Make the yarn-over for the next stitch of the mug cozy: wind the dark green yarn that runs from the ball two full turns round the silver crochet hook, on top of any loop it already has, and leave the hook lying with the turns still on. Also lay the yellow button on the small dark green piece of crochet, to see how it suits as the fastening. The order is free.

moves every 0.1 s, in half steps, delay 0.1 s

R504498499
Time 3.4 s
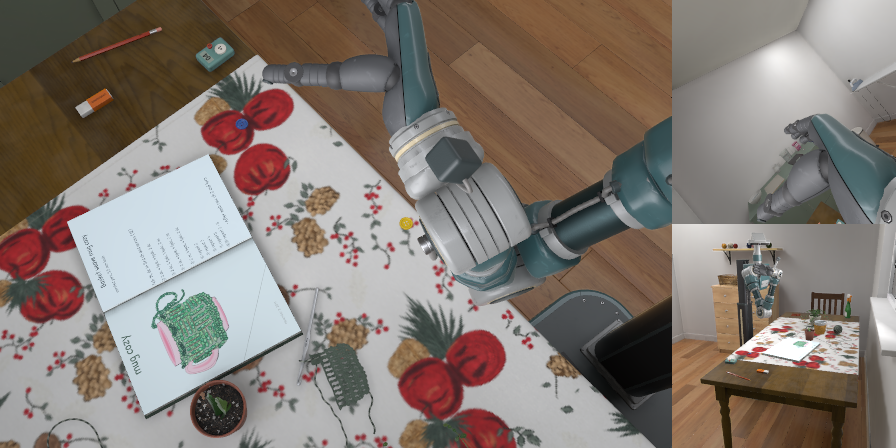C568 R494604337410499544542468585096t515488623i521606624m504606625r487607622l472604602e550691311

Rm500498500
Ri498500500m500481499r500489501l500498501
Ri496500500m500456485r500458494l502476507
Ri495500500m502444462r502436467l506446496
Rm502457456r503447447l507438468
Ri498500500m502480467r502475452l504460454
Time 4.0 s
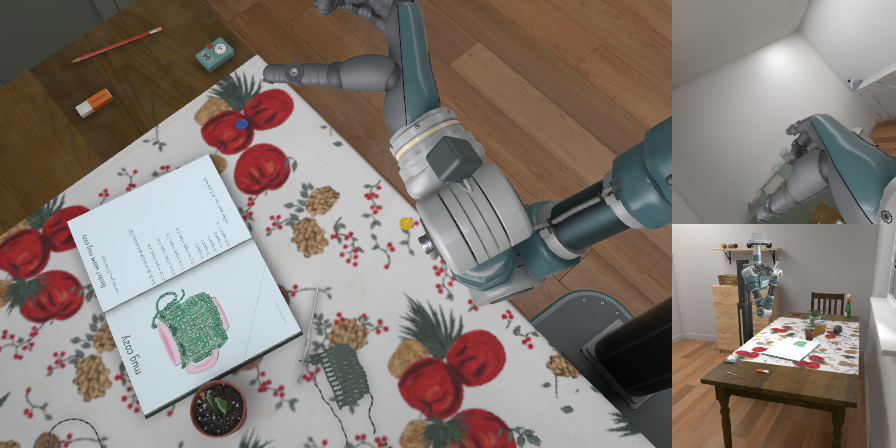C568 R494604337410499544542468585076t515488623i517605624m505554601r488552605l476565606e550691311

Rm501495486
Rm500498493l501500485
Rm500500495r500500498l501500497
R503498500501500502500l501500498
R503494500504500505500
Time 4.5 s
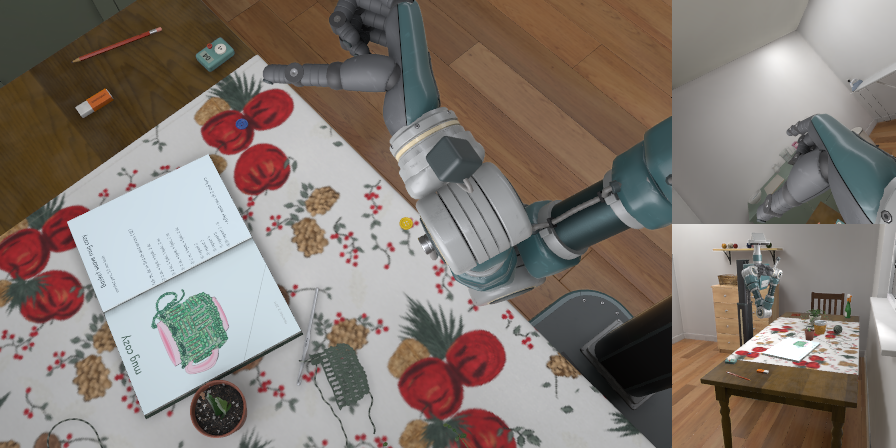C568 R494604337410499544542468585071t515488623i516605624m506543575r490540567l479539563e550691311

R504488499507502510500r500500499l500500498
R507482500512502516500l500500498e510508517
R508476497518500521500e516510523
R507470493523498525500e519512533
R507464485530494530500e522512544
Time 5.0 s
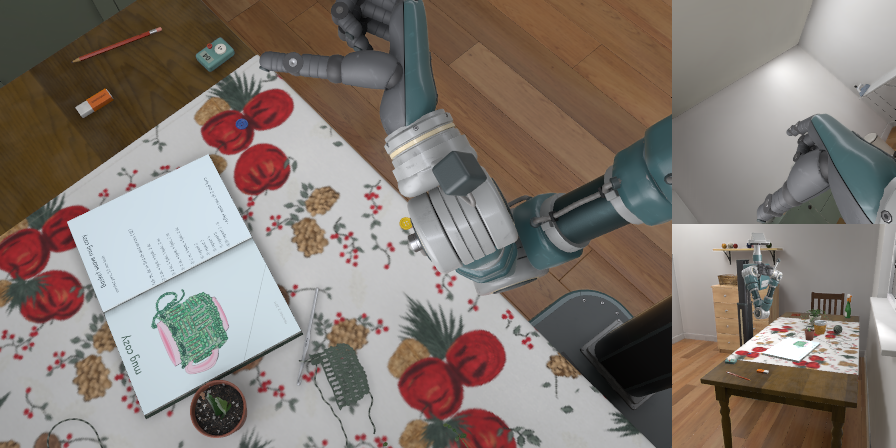C568 R494599337412482543547465581071t515488623i516605624m506543574r490540566l478539560e552693314

R507464475534488533500e525512551
R505466462539482533500e528512556
R501472447546474533500e532510561
R495482432552466527500e537508567
R490496418554458520500e537502572
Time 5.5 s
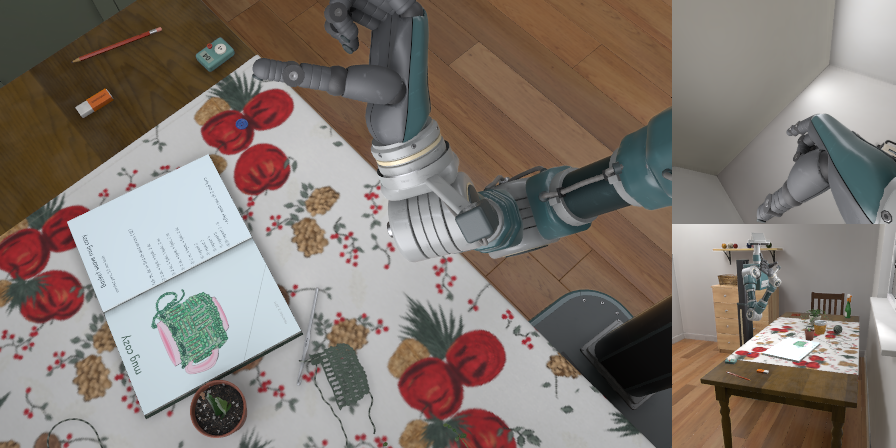C568 R495590326417446515546451574071t515488623i516605624m506543574r490540566l478539560e558696328

R486516406555450512500e540498575
R480540401557444500500e541494577
R476566399557440486500e542488578
R472592404556438472500e542482581
R472618414553440457500e539476581
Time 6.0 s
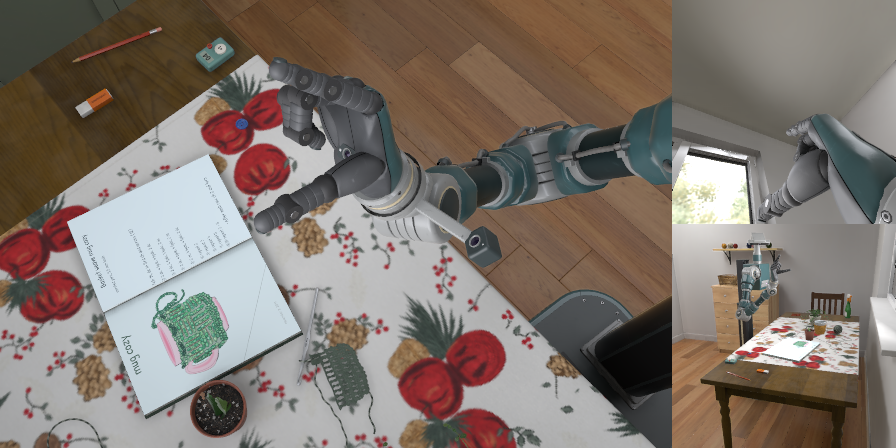C568 R489601298427455448511418555071t515488623i516605624m506543574r490540566l478539560e568695346

R472640431549446445500e538470579
R478654452545454435500e535466576
R481662474540464426500e532462571
R488666497536476420500e528458566
R496662515531488420500e525456561
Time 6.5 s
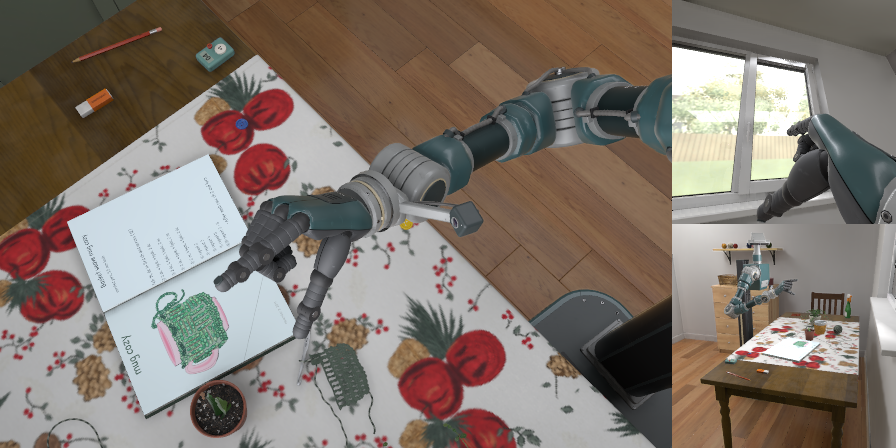C568 R484638283449514415452414515071t515488623i516605624m506543574r490540566l478539560e578688365

R500654534528500423500e520458555
R504640546526508427500e515458548
R507626557523514434500e512460541
R510610562520520443500e511462536
R513590562519522451500e508466531
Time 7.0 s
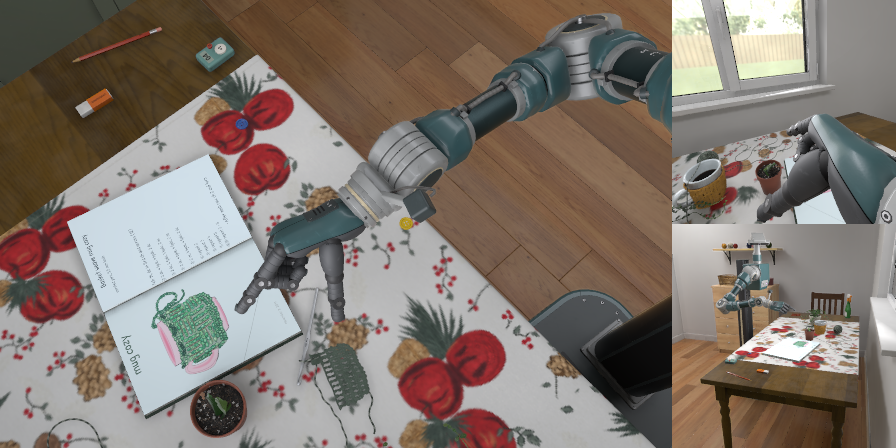C568 R485684295478563426405468501071t515488623i516605624m506543574r490540566l478539560e584677378

R514572559518522460500e504470526
R512558551514520468500e501474522
R509542540512516476500e501480514
R507526530508512484500e500484510
R506514515506508491500e500490507
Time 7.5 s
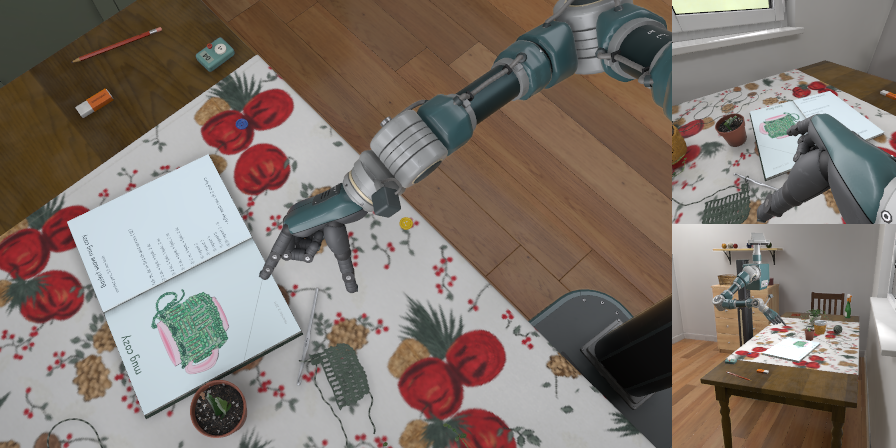C568 R488701310488578438401498516071t515488623i516605624m506543574r490540566l478539560e585670385

R504506505
hold
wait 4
R502498496
hold
R503498498
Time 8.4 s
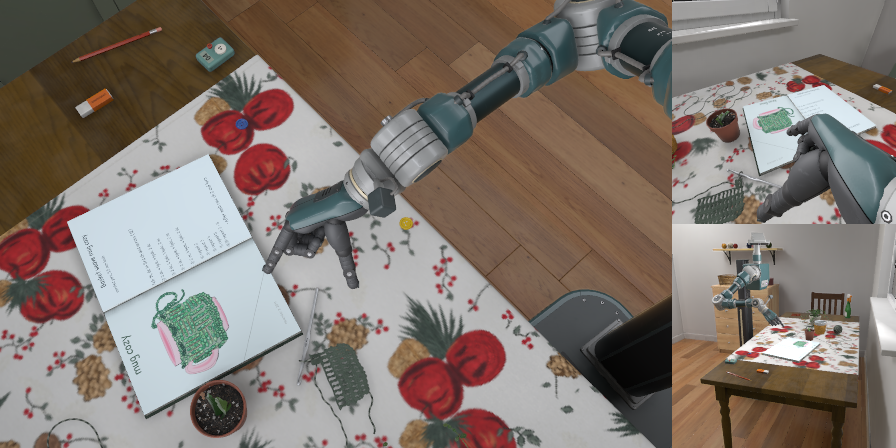C568 R489702311489579440402500519071t515488623i516605624m506543574r490540566l478539560e585669385

hold
hold
R500506497t500503501i500498501
R501514494504500499500t500508501i499492501
R501516494t500511501i499489501
R501516494504500499500t500511501i500488501
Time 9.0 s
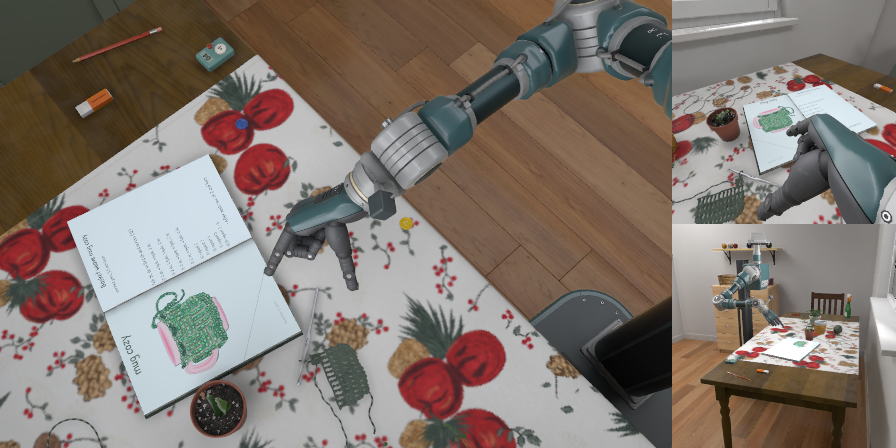C568 R489703311489580440402500519067t515491624i515602625m506543574r490540566l478539560e585670385

R501516494504500499500t500510498i500487492
R501518494504500499500t500511492i500487487
R501518494506500498500t500512485i501488483
R501516494t500510484i501490489
R501516494504500499500t501509489i502490495
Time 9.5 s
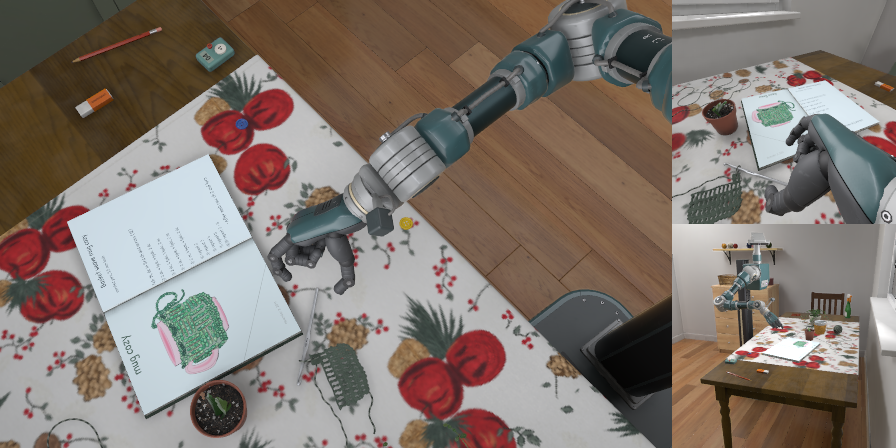C568 R489708310490582444402500519037t515510618i515580613m506543574r490540566l478539560e584672383

R501516494506500501500t501512495i501490499
R501516494506500501500t501510498i501489500
R501516494504500499500t501511499i500495500
R501516494504500499500i501495500
R501516494504500499500t501505500i501497500
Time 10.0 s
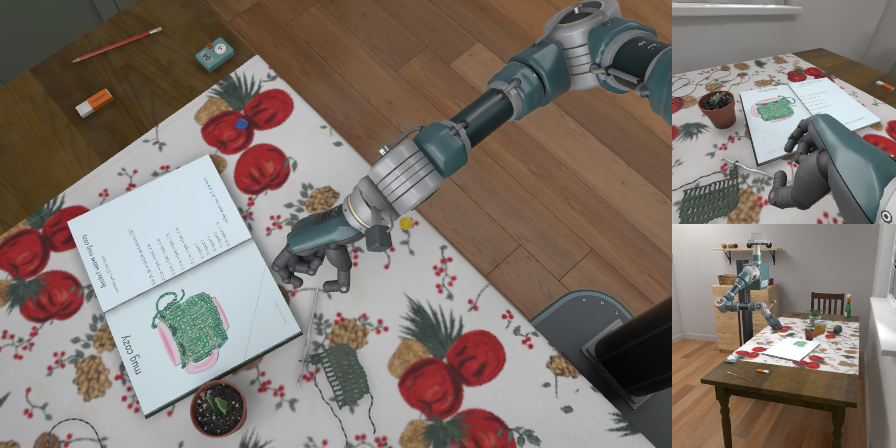C568 R488713309490584447402500519014t517525607i517566608m506543574r490540566l478539560e583674381

R501516494504500499500t500501500i500498499
R501516494504500499500t500500498i501493497m500500499r500501499l501500498
R502516496504500499500t500498500i500499500m500500501r500501500l501500499
R500516497506500498500t500501500i500499500m500500501
R501518494506500498500t501508498i501494498m500500499r500500499l500500499
